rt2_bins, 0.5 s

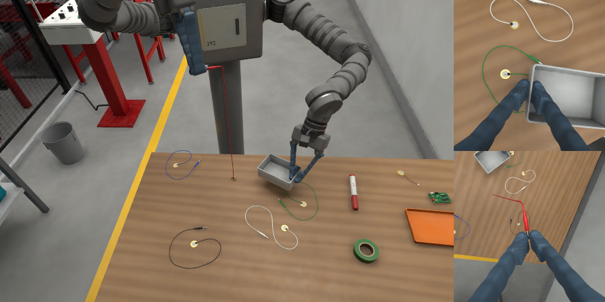R 633 -109 479, 39 13 -91, 86 29 41, 2. L 660 140 76, 29 -31 -91, -73 -68 0, 2. Camera 1203 -97 806, -69 4 -72, 13 99 -7

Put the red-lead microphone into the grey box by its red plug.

0 128 128 128 128 128 128 254 130 101 113 128 128 128 255
